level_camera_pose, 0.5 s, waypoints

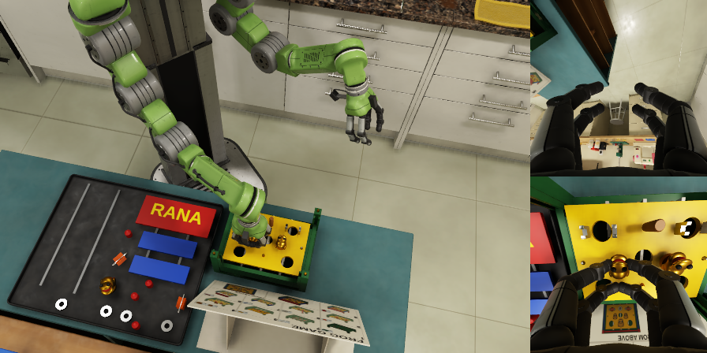R -41 1269 545, 2 100 5, 97 -1 -24, 14, tips 19 -14 145, 18 16 145, -18 5 142, -18 -5 141. L 290 1113 801, 31 90 -29, 59 6 81, 43, tips 18 30 146, 18 -29 146, -18 -30 146, -18 29 146. Base. Camera 1363, 0 86 51, 100 0 0
R490817386502600505597499476014t500500500i500500500m500500500r500500500 L573778450531590471559506581043t500500500i500500500m500500500r500500500 B500500500

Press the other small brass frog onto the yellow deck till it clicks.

R490817386502600504597499476016t500499500i500501500m500501500r500499500 Lt500499500
